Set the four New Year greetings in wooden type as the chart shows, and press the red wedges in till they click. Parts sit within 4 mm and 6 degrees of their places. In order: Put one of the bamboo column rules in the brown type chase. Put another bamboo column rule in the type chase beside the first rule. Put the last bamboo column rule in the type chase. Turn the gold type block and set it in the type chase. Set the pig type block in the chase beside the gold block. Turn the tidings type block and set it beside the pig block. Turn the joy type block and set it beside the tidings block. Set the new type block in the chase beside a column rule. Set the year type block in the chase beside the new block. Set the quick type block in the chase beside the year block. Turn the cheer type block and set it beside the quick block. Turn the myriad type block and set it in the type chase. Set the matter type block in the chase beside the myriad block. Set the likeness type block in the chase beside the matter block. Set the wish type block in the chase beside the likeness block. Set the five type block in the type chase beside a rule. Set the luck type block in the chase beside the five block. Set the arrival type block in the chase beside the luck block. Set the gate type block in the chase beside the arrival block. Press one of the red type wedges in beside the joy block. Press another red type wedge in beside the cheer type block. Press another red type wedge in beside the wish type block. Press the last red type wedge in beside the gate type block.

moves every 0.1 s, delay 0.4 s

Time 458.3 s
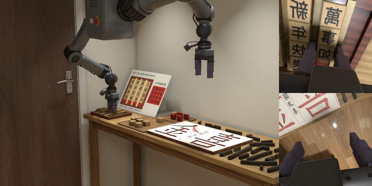C511 R578584762500600500541500409094e549483703 L452670946500600500563500422039e399568902

L515482490
L529483480
L539490473
L543497471
L544500470
L544500469
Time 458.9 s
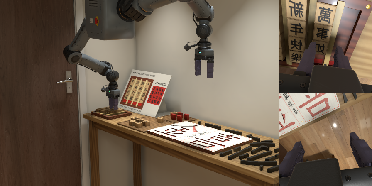C511 R577584762500600500541500409094e549483703 L457664943500600500563500422039e398568901

L544500469500499500500
L545500469
L545500470
L544500470
L544500469
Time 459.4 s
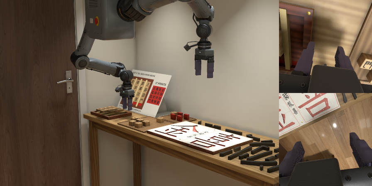C511 R577584762500600500541500409094e549483703 L481662927500600500563500422044e409576896

L544500469
L544499470
L543500470500499500500
L540501472
L535502476
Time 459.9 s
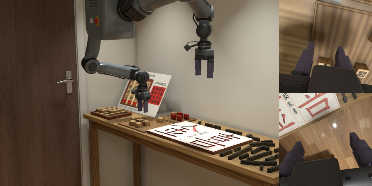C511 R577584762500600500541500409094e549483703 L503662912500600500563500423044e426583892

L524504484
L514506490
L505505496
L501503499
hold
